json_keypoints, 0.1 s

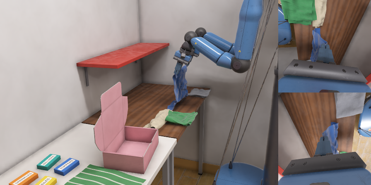R 476 -128 258, 39 0 -92, -92 0 -39, 3. L 476 125 258, 38 0 -92, 92 -1 38, 3. Base. Camera 6 1639 642, 41 -86 -31, -91 -42 -5
{"right": {"points": [430.1, -127.7, 368.7, 486.9, -127.7, 262.4, 466.0, -127.7, 253.7]}, "left": {"points": [429.8, 125.2, 369.2, 486.2, 125.3, 262.7, 465.3, 125.5, 254.1]}, "base": [0.0, 0.0, 0.000]}

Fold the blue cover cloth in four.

{"right": {"points": [416.0, -129.7, 373.9, 473.7, -129.7, 268.1, 452.3, -129.7, 259.0]}, "left": {"points": [416.0, 124.2, 374.2, 472.8, 124.3, 268.0, 452.4, 124.5, 259.4]}, "base": [0.3, 0.1, 0.000]}
